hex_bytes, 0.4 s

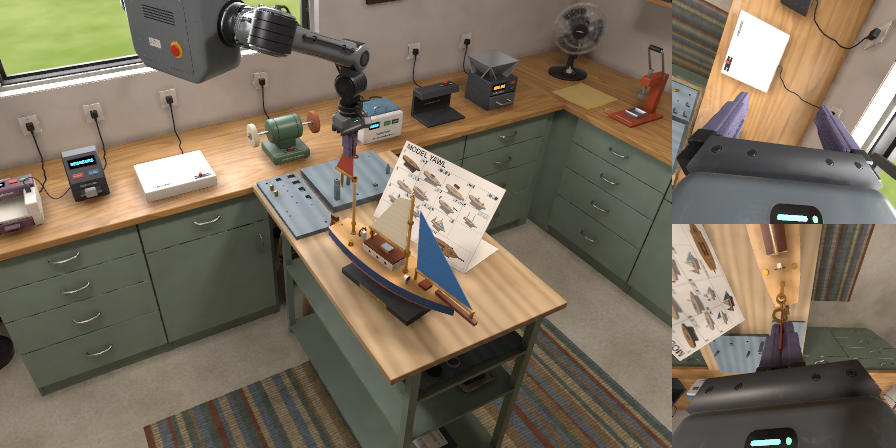R 42 822 1425, 0 100 0, -77 0 -63, 5. L -629 778 2137, -24 94 -25, -66 3 75, 94. Base. Camera 1237, 0 61 79, 100 0 0

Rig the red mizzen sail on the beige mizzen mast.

80580389F800800800FF1800800800800800800000800800800
